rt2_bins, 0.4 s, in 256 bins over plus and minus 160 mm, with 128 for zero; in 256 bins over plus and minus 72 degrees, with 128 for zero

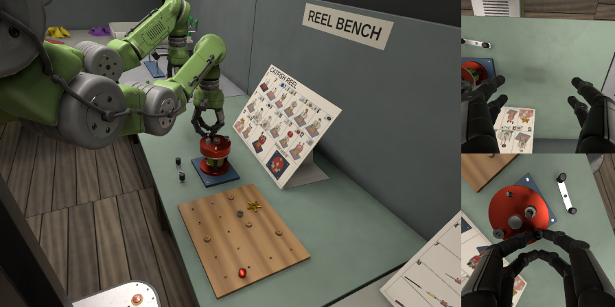R 479 198 130, 0 0 -100, -84 54 0, 12, tips 18 -14 146, 18 14 146, -18 6 143, -18 -5 143. L 446 401 203, 0 0 -100, -1 100 0, 108, tips 18 62 147, 18 -62 146, -18 -62 147, -18 62 147. Base. Camera 191 -527 588, 38 73 -57, 90 -42 6

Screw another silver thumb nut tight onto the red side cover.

0 134 119 128 128 128 52 255 128 123 131 128 135 132 128 135 132 128 122 131 128 128 128 128 128 128 36 128 128 128 128 128 128 128 128 128 128 128 128 128 128 128
